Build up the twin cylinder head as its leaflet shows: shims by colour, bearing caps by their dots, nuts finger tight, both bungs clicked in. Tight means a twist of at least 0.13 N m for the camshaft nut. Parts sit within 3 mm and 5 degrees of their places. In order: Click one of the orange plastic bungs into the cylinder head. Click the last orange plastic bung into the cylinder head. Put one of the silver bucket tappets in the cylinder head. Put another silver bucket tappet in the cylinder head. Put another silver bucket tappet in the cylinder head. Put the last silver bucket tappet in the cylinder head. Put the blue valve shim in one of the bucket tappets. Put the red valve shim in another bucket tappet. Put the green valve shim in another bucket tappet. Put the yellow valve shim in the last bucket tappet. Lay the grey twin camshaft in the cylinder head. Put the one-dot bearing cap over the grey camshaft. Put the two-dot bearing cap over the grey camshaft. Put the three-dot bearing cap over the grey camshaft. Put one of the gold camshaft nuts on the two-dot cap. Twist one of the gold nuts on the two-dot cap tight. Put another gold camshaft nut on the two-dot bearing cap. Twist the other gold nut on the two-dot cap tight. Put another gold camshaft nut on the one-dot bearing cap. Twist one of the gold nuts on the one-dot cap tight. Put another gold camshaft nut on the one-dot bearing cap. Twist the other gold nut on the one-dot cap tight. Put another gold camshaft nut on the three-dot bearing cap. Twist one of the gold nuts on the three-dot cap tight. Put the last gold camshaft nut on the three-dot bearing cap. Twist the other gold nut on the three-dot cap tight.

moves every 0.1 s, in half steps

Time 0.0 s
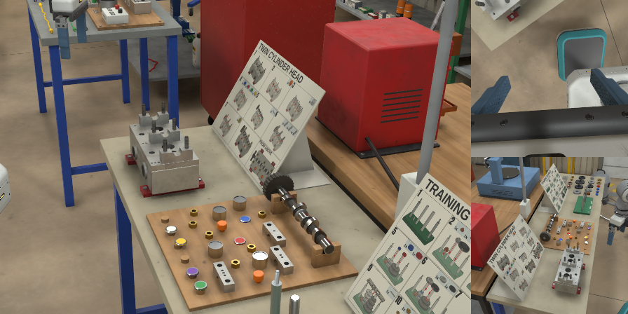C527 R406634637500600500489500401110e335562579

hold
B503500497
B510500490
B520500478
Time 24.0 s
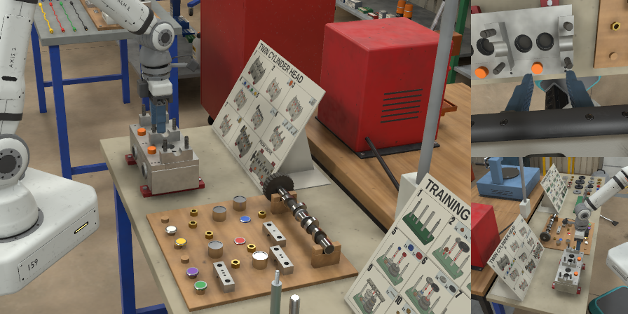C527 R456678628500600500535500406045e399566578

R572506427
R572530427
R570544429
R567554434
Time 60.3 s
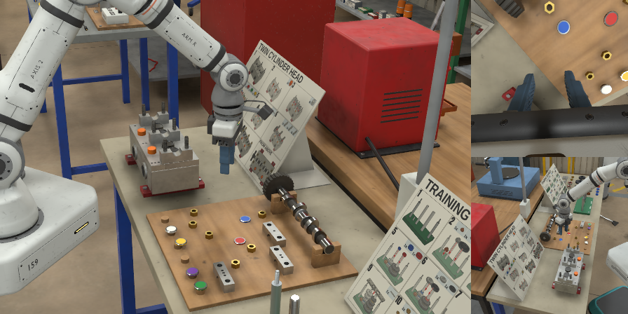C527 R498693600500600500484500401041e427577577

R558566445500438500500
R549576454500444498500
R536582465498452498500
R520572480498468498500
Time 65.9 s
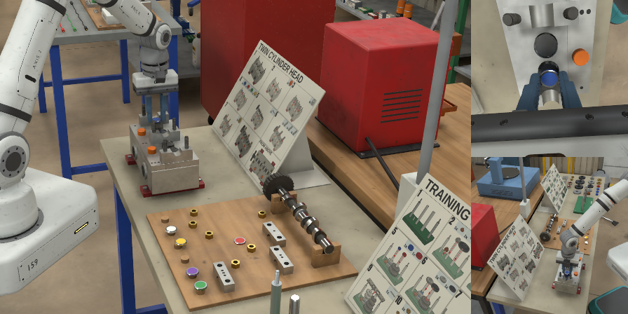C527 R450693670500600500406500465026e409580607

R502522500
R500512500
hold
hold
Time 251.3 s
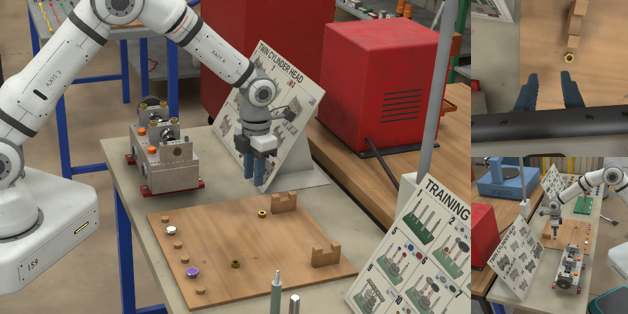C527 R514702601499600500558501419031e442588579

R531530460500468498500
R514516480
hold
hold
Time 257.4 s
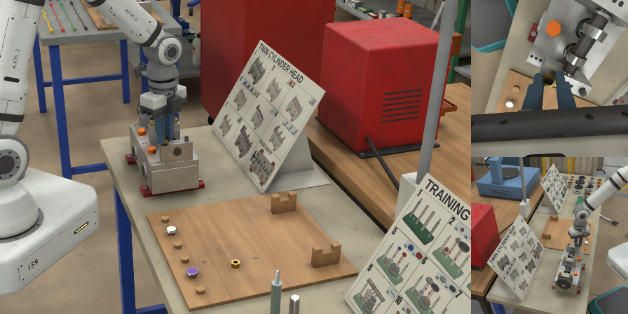C527 R459685623500600500571500570016e403567579

R500500502500626500500
R500500502500626500500
R500500502500624500500
R500500502500624500500
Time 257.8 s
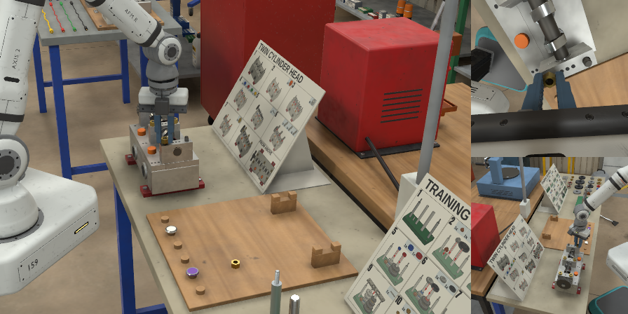C527 R459685623500600500599500488016e403567579

R500500502502624500500
R500500502502624500500
R502500500502626500500
R502500500502626502500
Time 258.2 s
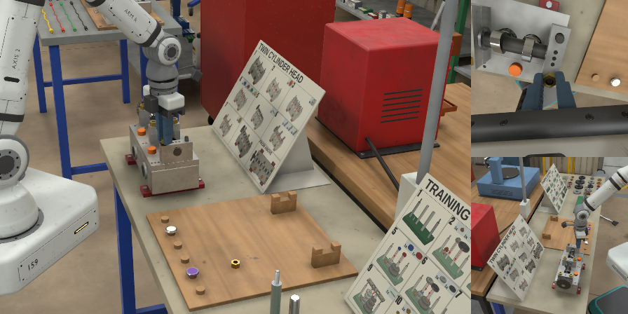C527 R459685623500600500552500415016e403567579

R502500500502624502500
R502500500500624500500
R502500500500624500500
R502500500500626500500
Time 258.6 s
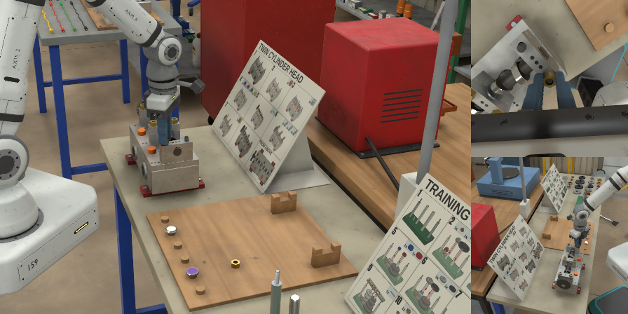C527 R459686623500600500466500406016e403567579

R502500500500626500500
R500500500502624500500
R500500500500624500500
R500500500500624500500
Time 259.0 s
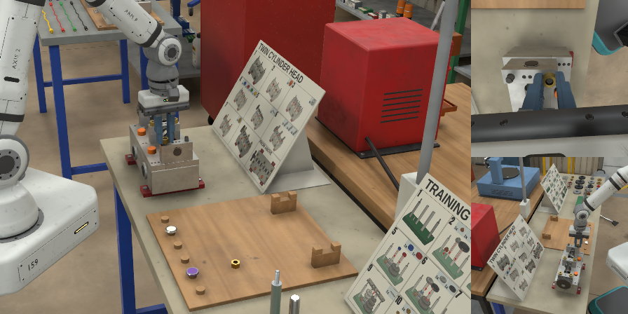C527 R459686623500600500405500468016e403567579

R500500500500626500500
R500500500500626500500
R500500500500618500510
R500500500500574500507
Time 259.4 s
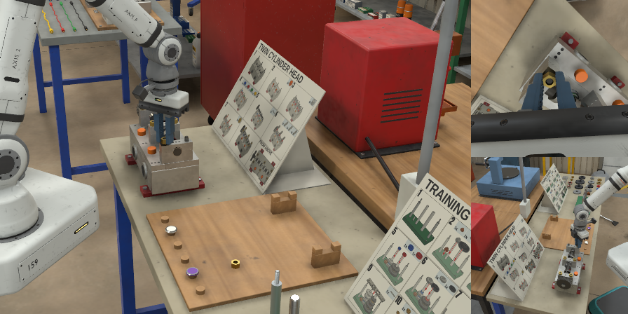C527 R459686623500600500415500553016e403567579

R500500500500530500500
hold
hold
hold
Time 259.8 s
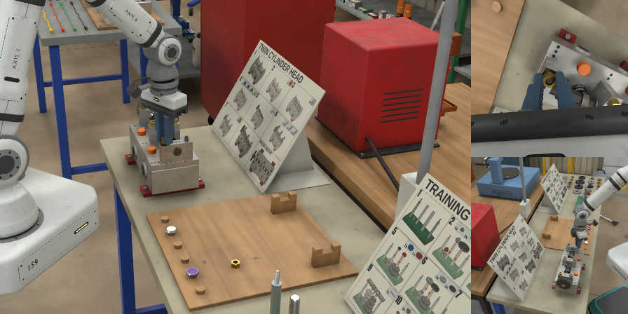C527 R459686623500600500423500564016e403567579

hold
hold
R500500500500492500500
R500500500500450500500
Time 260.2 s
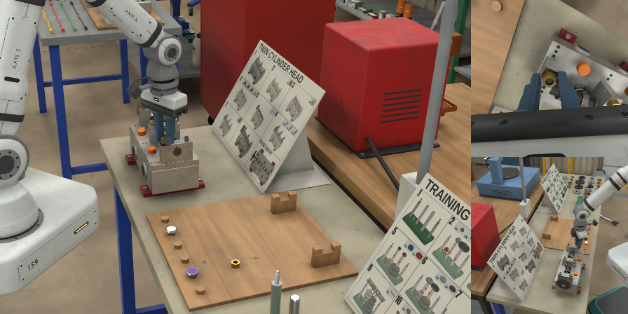C527 R459686623500600500422500562023e403567579

R500500500500406500500
R500500500500384500500
R500498500500380500500
R500498500500380500500
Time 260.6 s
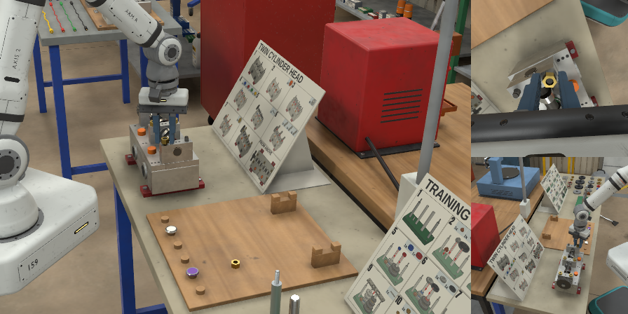C527 R459686623500600500400500492023e403567579

R500498500500378500500
R500500500500378500500
R500500500500380500500
R500500500500380500500
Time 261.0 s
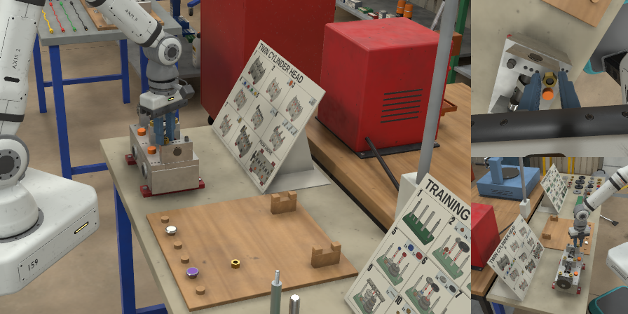C527 R459686623500600500442500419023e403567579

R500500500500378500500
R500500500500378500500
R500500500500380500500
R500500500500380500500
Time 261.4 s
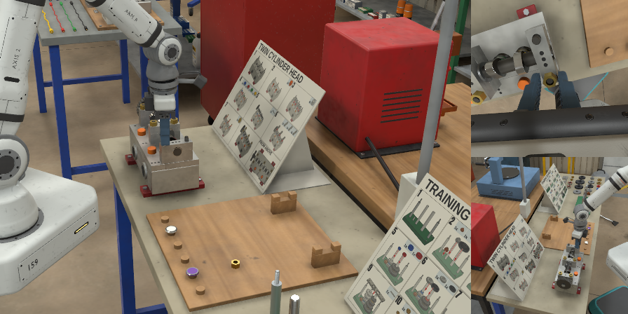C527 R459686623500600500515500401023e403567579

R500498500500378500500
R500498500500378500500
R500500500500378498500
R500500500500380498500
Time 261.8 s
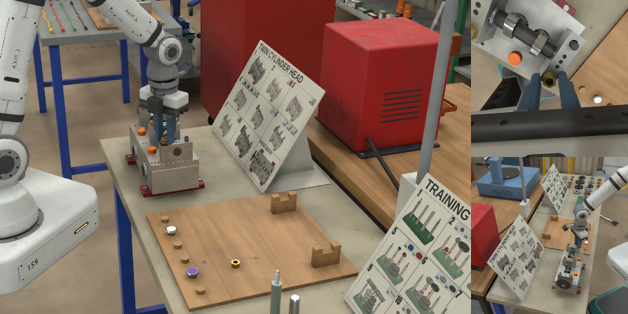C527 R459685623500600500590500457023e403567579

R500500500500380500500
R500498500500378500500
R500500498500378500500
R500500498500378498500
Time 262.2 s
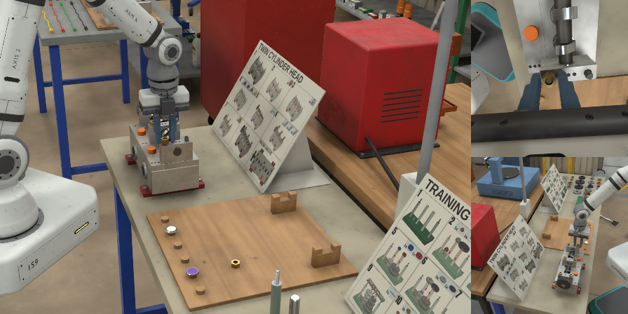C527 R459685623500600500591500542023e403567579

R500500500500380498500
R500498502500380500500
R500498500500388500477
R500500500500426500500
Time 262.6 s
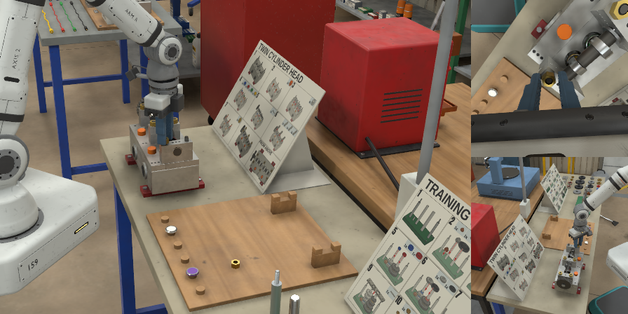C527 R459685623500600500529500596023e403567579

hold
R500500500
hold
hold
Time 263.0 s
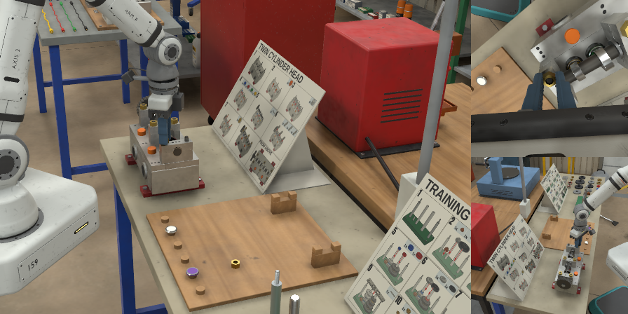C527 R459685623500600500516500599017e403567579

R500500500500508500500
R500500500500548500500
R500500500500592500500
R500500500500616500500
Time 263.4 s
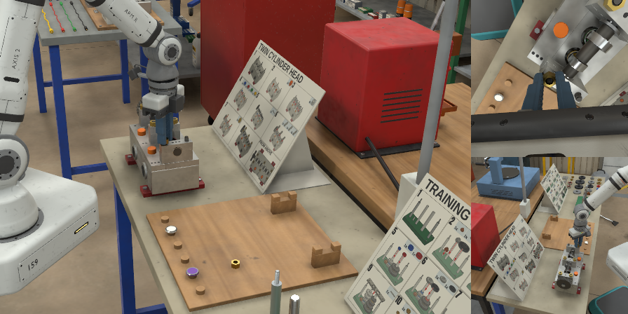C527 R459685623500600500556500583016e403567579

R500500500500620500500
R500500500500622500500
R500500500500622500500
R500500500500622502500
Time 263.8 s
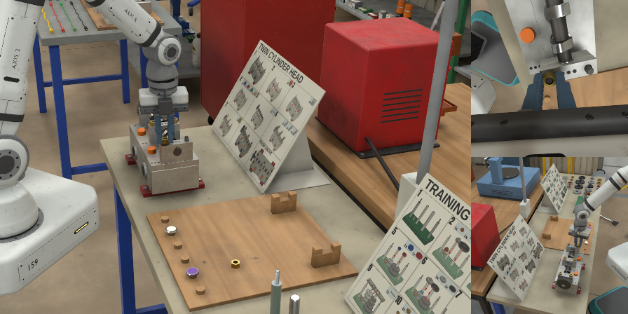C527 R459685623500600500600500510016e403567579

R500500500500620502500
R500500500500620500500
R500500500500622500500
R500500500500622500500
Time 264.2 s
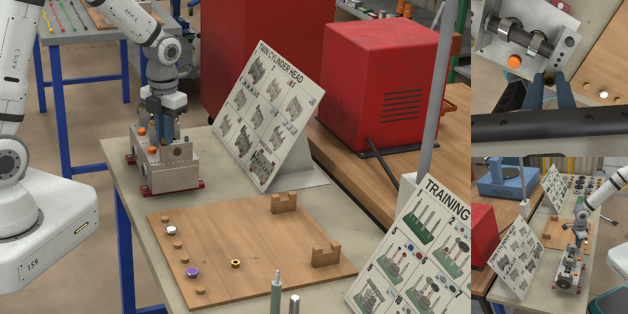C527 R459685623500600500571500430016e403567579

R500500500500622500500
R500500500502620500500
R500500500502620500500
R500500500500622500500
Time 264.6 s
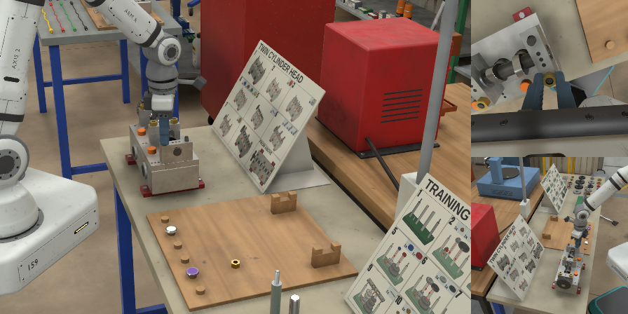C527 R459686623500600500493500400016e403567579

R500500500500622502500
R500500500502622500500
R500500500502620500500
R500500500500620500500
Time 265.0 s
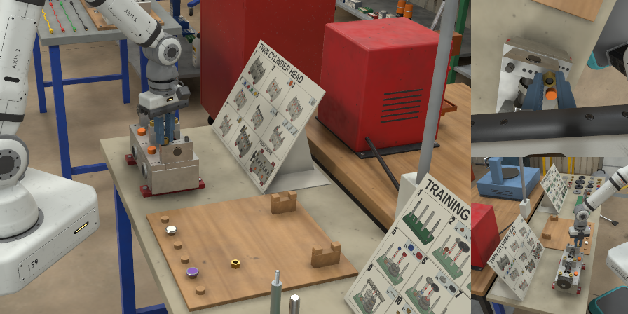C527 R459686623500600500419500441016e403567579

R500500500500622500500
R500500500502622500500
R500500500502622500500
R500500500500620500500
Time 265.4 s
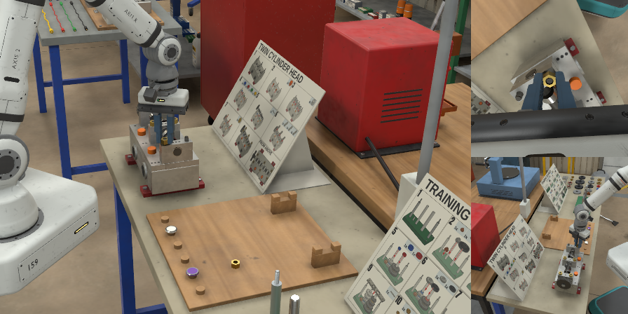C527 R459686623500600500403500525016e403567579

R500500500500612502500
R500500500500572500500
R500500500500530500500
hold
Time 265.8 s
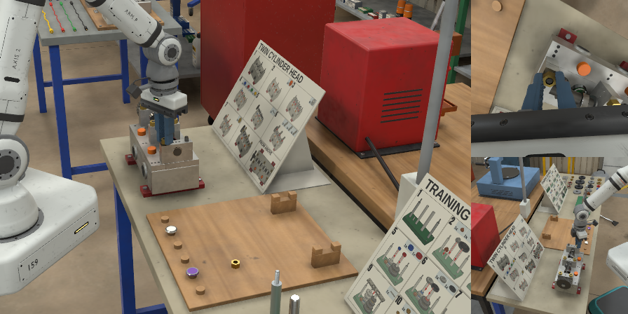C527 R459686623500600500423500564016e403567579

hold
R500500500500500500510
R500500500500500500507
hold
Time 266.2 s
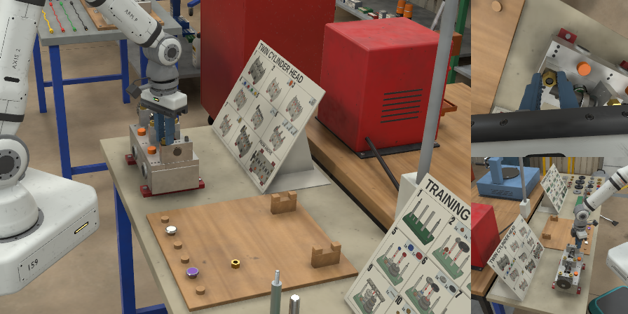C527 R459686623500600500423500564023e403567579

hold
R500500500500490500500
R500500500500450500500
R500498500500408500500
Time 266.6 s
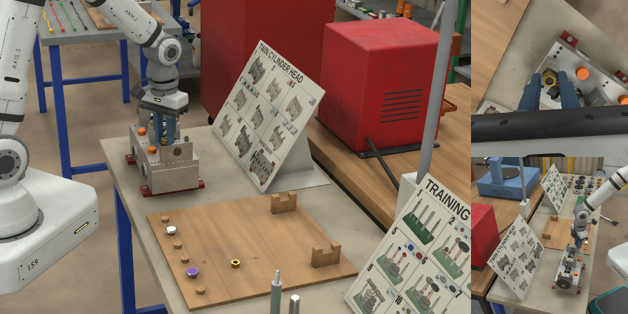C527 R459686623500600500410500544023e403567579

R500498500500384500500
R500500500500380500500
R500500500500380500500
R500500500500378500500
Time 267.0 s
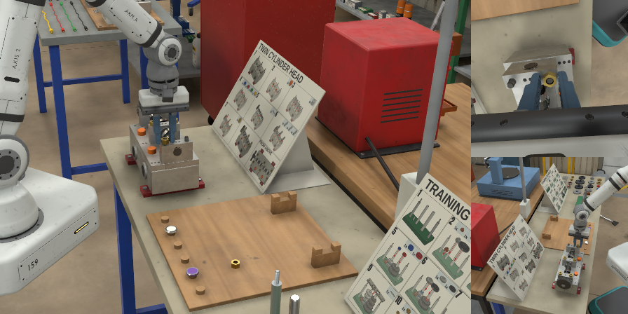C527 R459686623500600500408500461023e403567579

R500500500500378500500
R500500500500378500500
R500500500500380500500
R500500500500380500500
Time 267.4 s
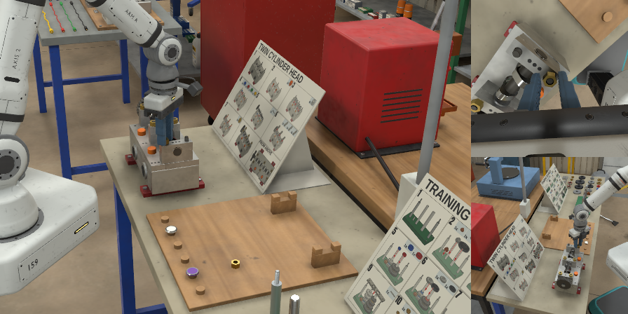C527 R459686623500600500471500404023e403567579

R500500500500378500500
R500500500500378500500
R500498498500380498500
R500498498500380498500
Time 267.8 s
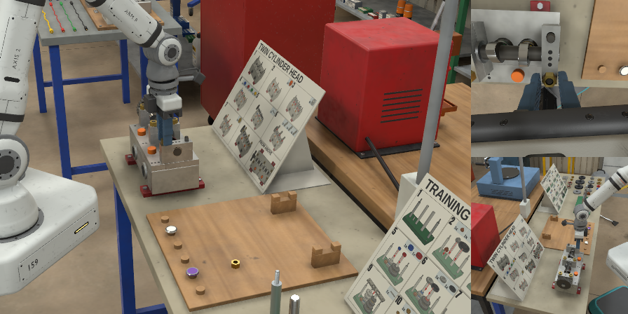C527 R459686623500600500555500416023e403567579

R500500500500378500500
R500500502500378500500
R500500500500378500500
R500500498500380498500
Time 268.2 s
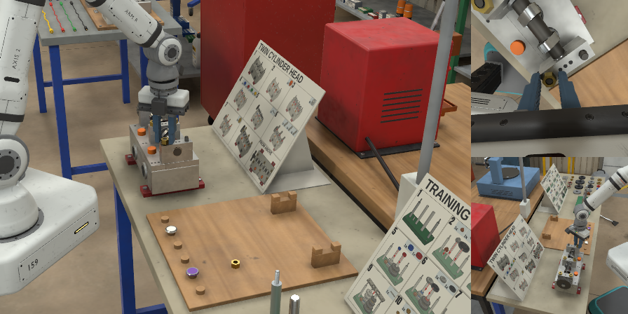C527 R459686623500600500599500489023e403567579

R500500500500380498500
R500500500500378500500
R500498500498378500500
R500500500500380498500
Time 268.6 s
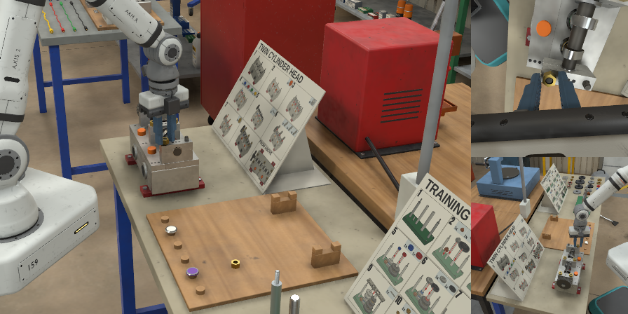C527 R459686623500600500573500569023e403567579

R500500500500380498500
R500500500500386500477
R500500500500426500500
R500500500500472500500
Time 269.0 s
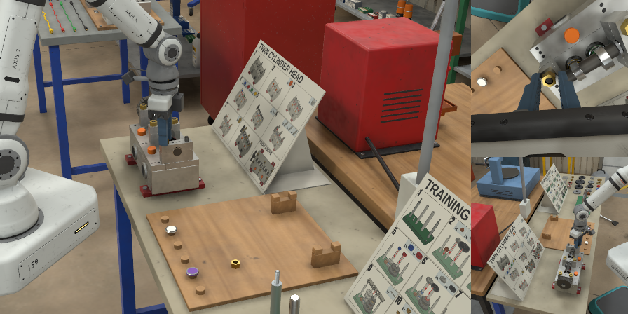C527 R459686623500600500516500599019e403567579

hold
hold
hold
R500498500500508500500
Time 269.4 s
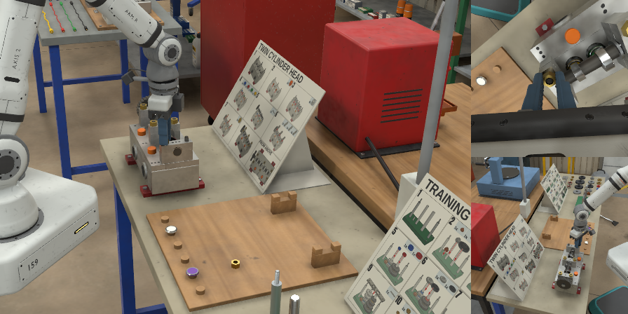C527 R459686623500600500517500599017e403567579

R500498500500548500500
R500498500500592500500
R500498500500616500500
R500498500500620500500
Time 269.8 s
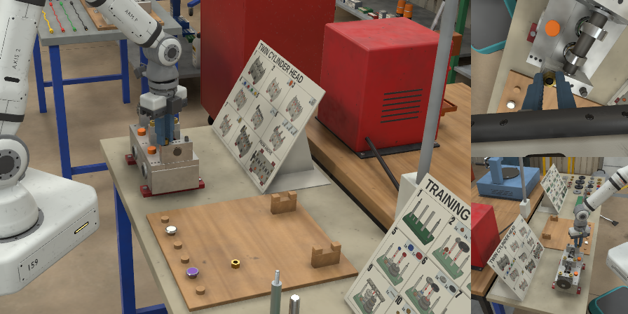C527 R459686623500600500573500568016e403567579

R500498500500622500500
R500498500502622500500
R500498500502622500500
R500498502500620500500
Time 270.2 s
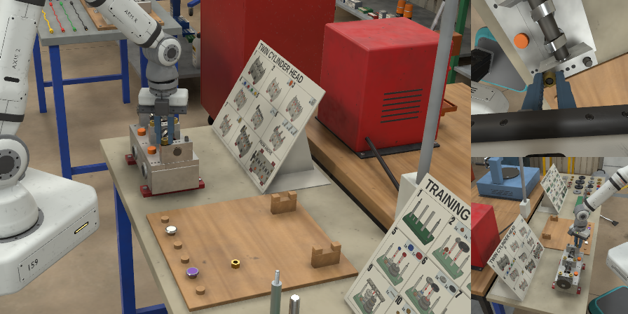C527 R459686623500600500599500488016e403567579

R500498502500620502500
R500498502502622500500
R500498502502622500500
R502498500500622500500
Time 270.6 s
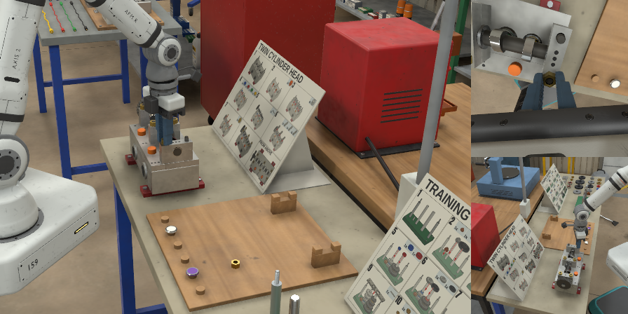C527 R459686623500600500555500416016e403567579

R502498500500622500500
R502498500502622500500
R502498500502620500500
R502498500502620500500
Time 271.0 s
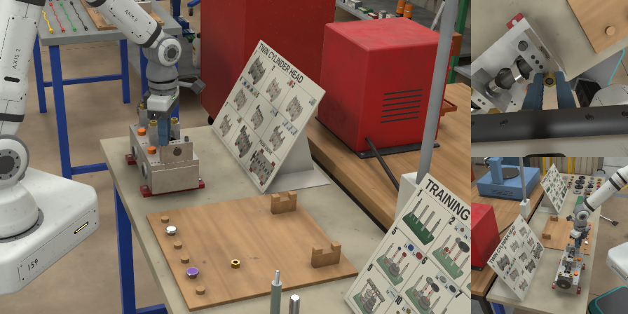C527 R459686623500600500471500404016e403567579

R502498500500622500500
R502498500500622500500
R502498500500620500500
R502498500500620500500
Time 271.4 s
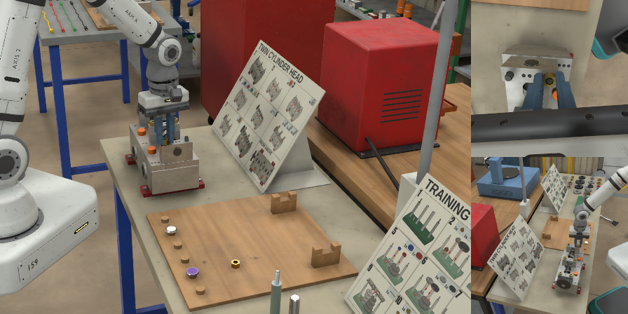C527 R459686623500600500408500460016e404567579

R502498500502622500500
R500498500502622500500
R500498500500622500500
R500498500500614500500
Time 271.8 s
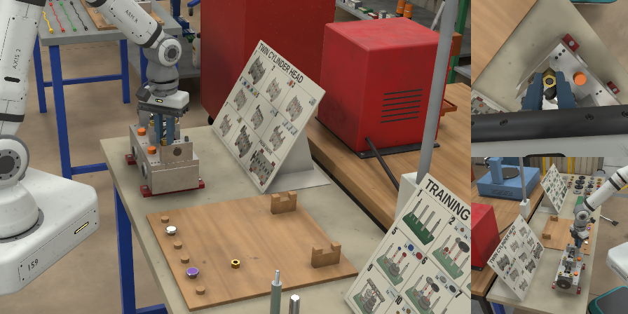C527 R459686623500600500411500545016e404567579

R500498500500572500500
R500498500500528500500
hold
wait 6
R500496500500500500510
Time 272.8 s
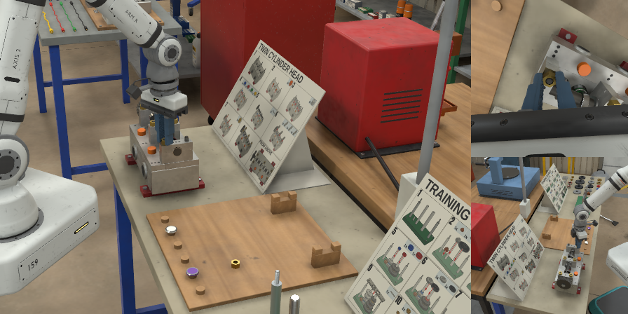C527 R459686623500600500423500563016e404567579

R500496500500500500507
hold
hold
hold
hold
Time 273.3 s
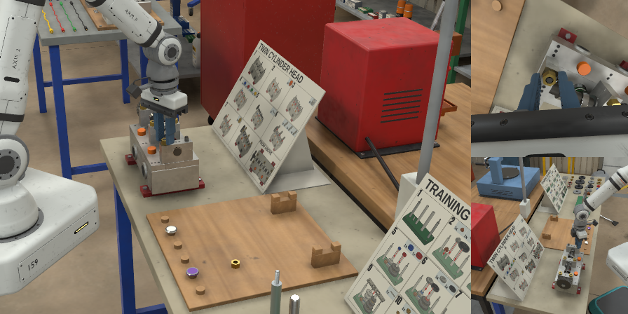C527 R459686623500600500423500563023e403567579

R500500500500474500500
R500500500500426500500
R500500500500390500500
R500500500500376500500
